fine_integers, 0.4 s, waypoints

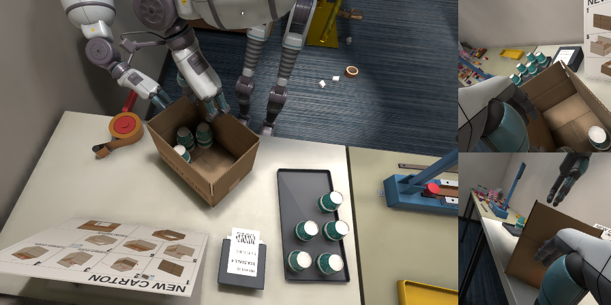R 602 -251 77, 3 45 -89, 43 80 42, 110, tips 22 -7 153, 30 123 155, 6 124 154. L 667 -82 255, -10 -8 -99, -36 -93 11, 50, tips 21 -23 153, 30 -94 155, 5 -93 154. Base. Camera 1032 104 784, -44 -12 -89, -33 95 3
60189,-25062,7744,-6703,-29117,-7048,11009,2155,-722,15316,3003,12297,15475,590,12356,15427,66671,-8234,25543,29937,-5599,-1220,5007,2092,-2291,15324,3031,-9357,15465,528,-9320,15401,0,0,0

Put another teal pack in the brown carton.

60192,-25015,7763,-6705,-29125,-7030,11054,2160,-770,15295,2985,12378,15448,572,12397,15473,72944,4941,26552,29954,-7070,-884,5518,2100,-1982,15324,3029,-9472,15465,530,-9628,15399,11,-3,1
